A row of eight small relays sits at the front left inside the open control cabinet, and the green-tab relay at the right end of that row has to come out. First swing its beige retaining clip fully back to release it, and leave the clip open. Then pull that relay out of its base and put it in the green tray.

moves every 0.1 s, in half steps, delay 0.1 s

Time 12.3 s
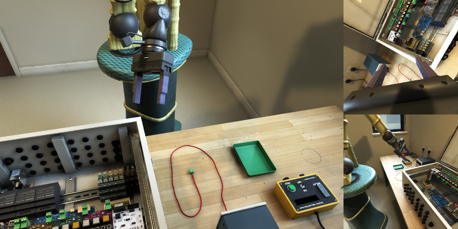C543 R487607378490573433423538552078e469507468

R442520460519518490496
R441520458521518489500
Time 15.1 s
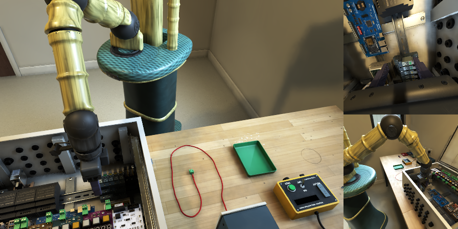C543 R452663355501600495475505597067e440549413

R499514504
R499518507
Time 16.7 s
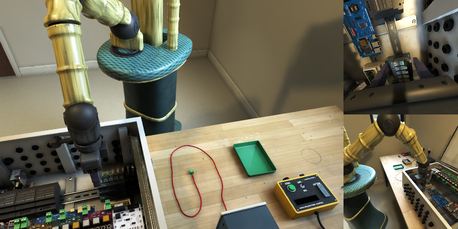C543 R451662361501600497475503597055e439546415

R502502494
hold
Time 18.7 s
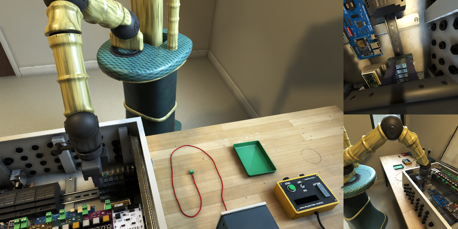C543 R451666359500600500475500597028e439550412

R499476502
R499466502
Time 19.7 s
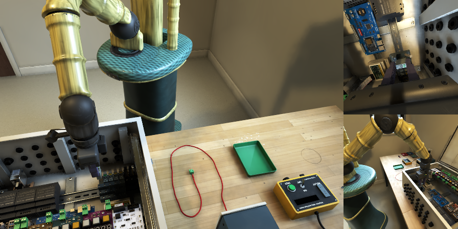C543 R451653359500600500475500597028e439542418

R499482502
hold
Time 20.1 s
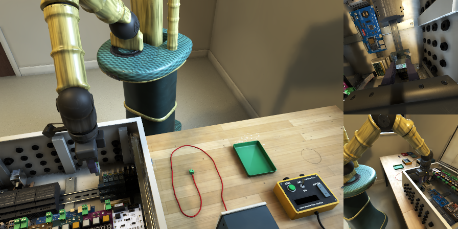C543 R451649359500600500475500597028e439540419

R502478501
R502454501499496502500
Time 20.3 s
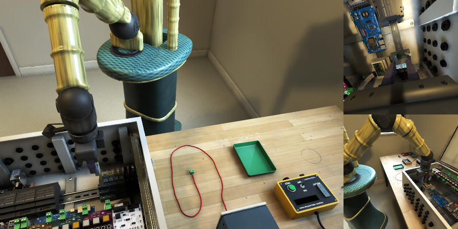C543 R451649359500600500475500597028e439540419

R502430501493488508500
R502418501488480514500
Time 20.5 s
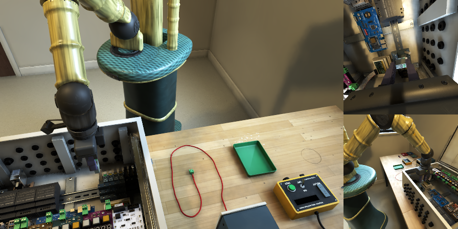C543 R451644359500600500474500597028e439538421

R510416504485476517500
R517424507484474518500
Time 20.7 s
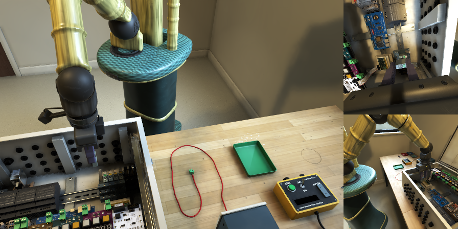C543 R451637359497600496469503595028e441532426

R527434508484474518500
R536442510484474518500
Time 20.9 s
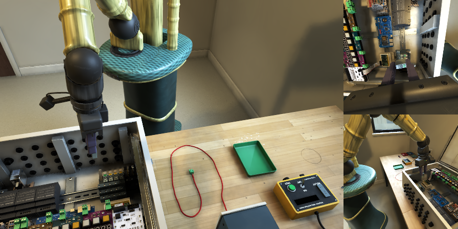C543 R453627360489599488457506590028e445526432

R545452513485474517500
R552460516485474517500
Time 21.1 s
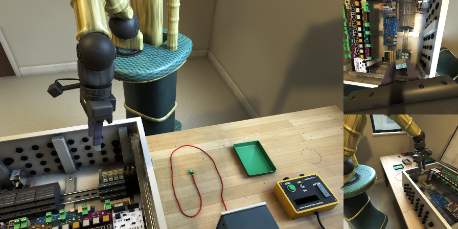C543 R457620361484597481448509585028e449522437

R562472520484474518500
R571482522484474518500
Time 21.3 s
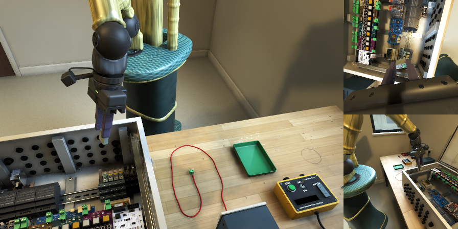C543 R463616363480594473439509579028e454518442

R581490523484474515500
R587496526484474515500
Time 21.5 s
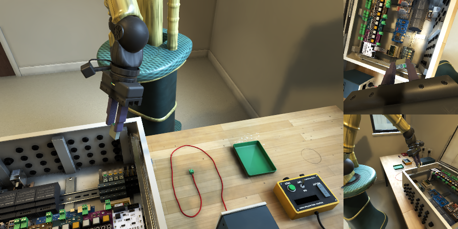C543 R470614365477591465431509571028e459516446

R590498528485474517500
R590500528485474517500
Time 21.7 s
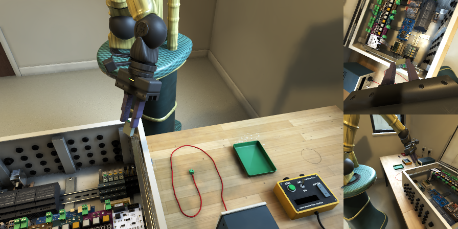C543 R480613368475587457423509563028e465514448

R590504528484474518500
R590508528484474518500
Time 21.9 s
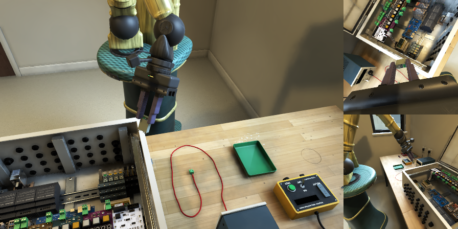C543 R490613371475583450417507555028e471514450

R591512527484474515500
R590516525484474515500
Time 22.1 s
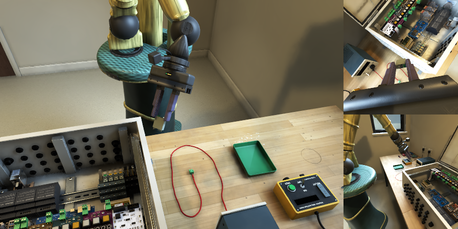C543 R500614374474578443411504546028e477515451

R591518527488474511500
R594524529492474503500
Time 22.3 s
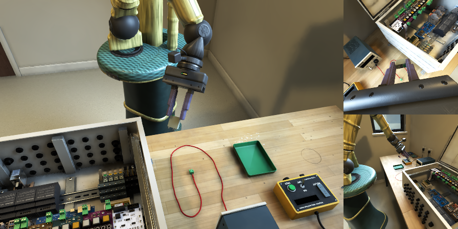C543 R510616376476572435407502536028e482516450

R594528529494474500500
R591532530494472500500
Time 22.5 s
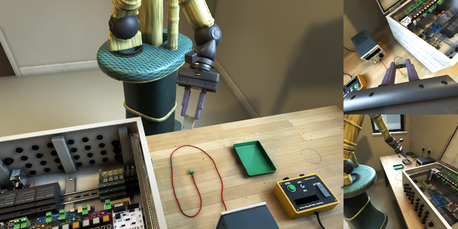C543 R518617379480570432404501529028e488518450

R590538528494472500500
R588542527496474499500
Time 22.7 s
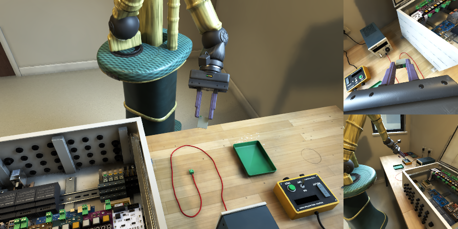C543 R531622383488568428401501517028e493521448

R585546524496472499500
R582552524493472499500
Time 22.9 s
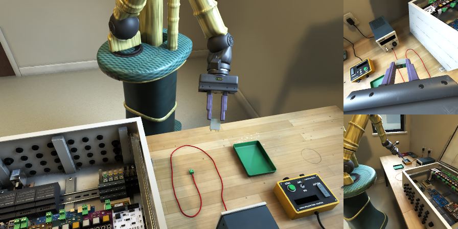C543 R538625385494567426400501509028e498525447

R580558525493472499500
R577564525496472499500
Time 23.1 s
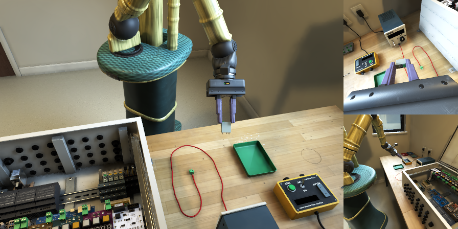C543 R549632388504565424400501496028e504529445

R572568524496474499500
R568570520496474499500
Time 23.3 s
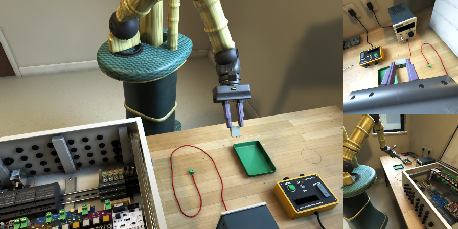C543 R558640391512564424401501485028e510535442

R565576520496474499500
R561578519496476499500
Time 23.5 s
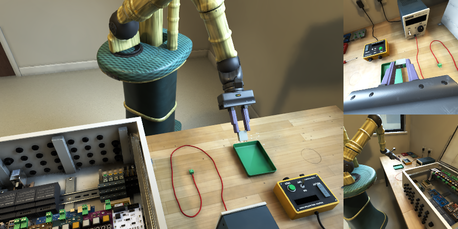C543 R566647393520562424403501476028e515542440

R555576516494478500500
R548570515496480499500
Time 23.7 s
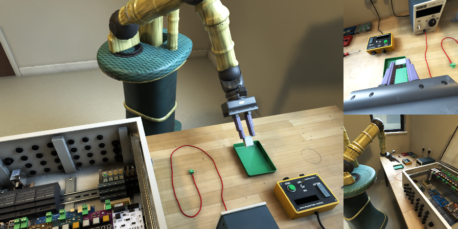C543 R573656395527561426406501467028e521550438

R535554512496484499500
R520536507497490500500
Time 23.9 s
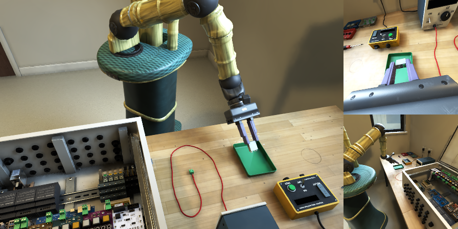C543 R579664397533560427409500460028e525558436

R510518504500494500500
hold
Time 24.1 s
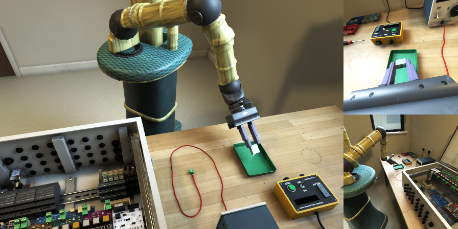C543 R581669398536559427410500456028e527563435

hold
hold
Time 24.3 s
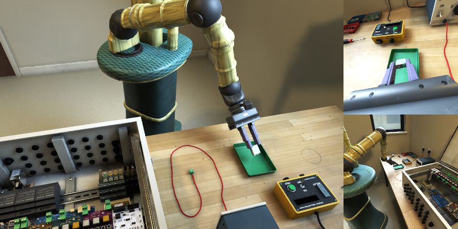C543 R582669398537559428411500455028e527563435

R500518497
R501536496
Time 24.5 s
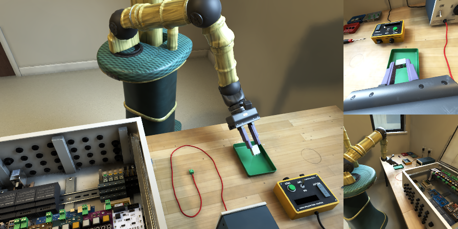C543 R582669398537559428411500455028e527563435

R501536496
R500526497
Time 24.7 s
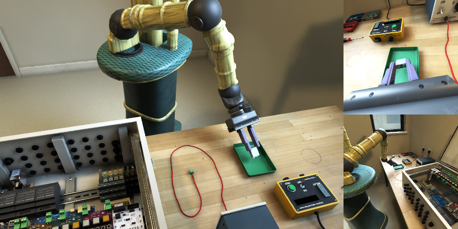C543 R582673397537559428411500455028e528567434

R500518500
R500514500
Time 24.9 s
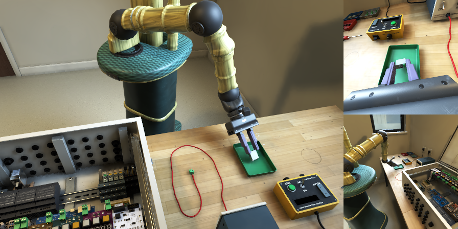C543 R582676397537559428411500455028e529570433

hold
hold
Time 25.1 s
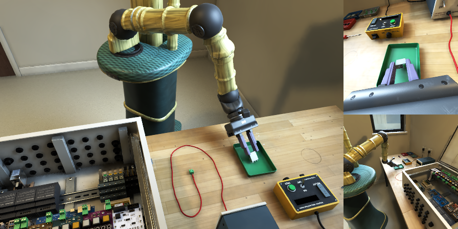C543 R582678397537559428411500455028e530571433

R499504502502500501516
hold
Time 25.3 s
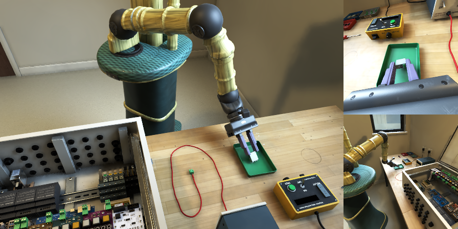C543 R582678397537558428411500455028e530571433

hold
hold
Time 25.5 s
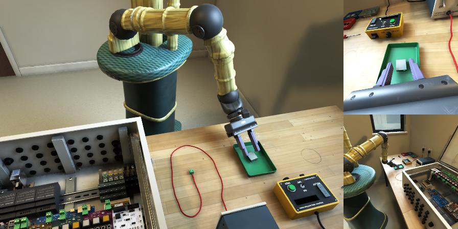C543 R582678397536559428411500455044e530571433

R500494503
R498476506
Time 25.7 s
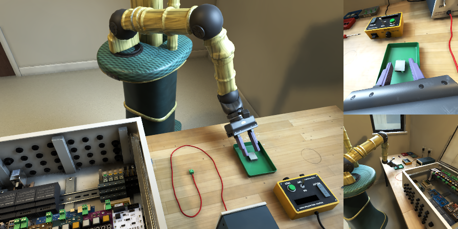C543 R582678397536559428411500455044e530571433

R494454513
R491432519
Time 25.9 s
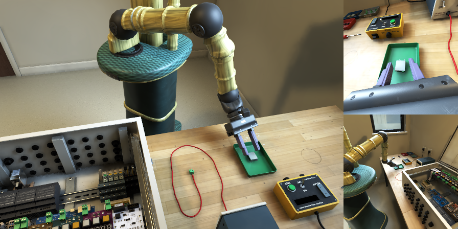C543 R581676397536559428411500455044e529569434

R489420522
R489418522
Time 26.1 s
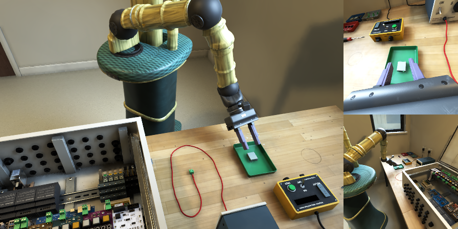C543 R581671399537559428411500455044e527563436

R488426519
R492444515
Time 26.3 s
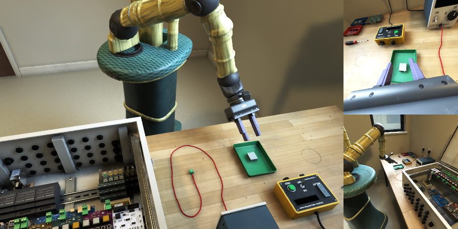C543 R579662401537559428411500455044e525554439

R495464509
R499482504
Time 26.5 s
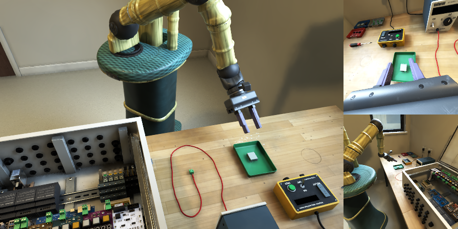C543 R578653404537559428411500455044e522548441

hold
hold
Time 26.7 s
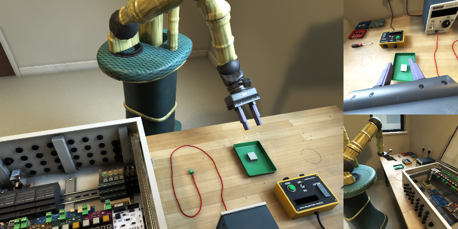C543 R578651404537559428411500455044e521546442

hold
hold
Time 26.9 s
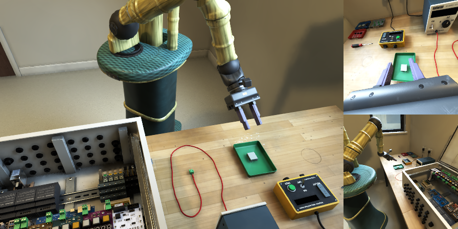C543 R578651404536559428411500455044e521546442

hold
hold
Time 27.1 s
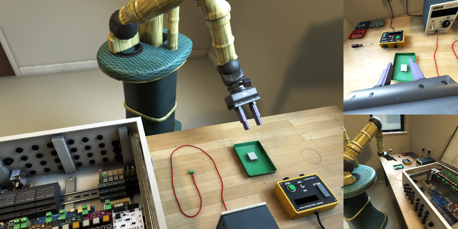C543 R578651404536559428411500455044e521546442

hold
hold
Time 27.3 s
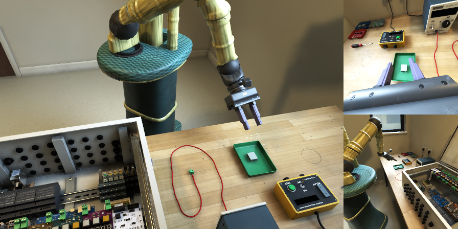C543 R578651404536559428411500455044e521546442

hold
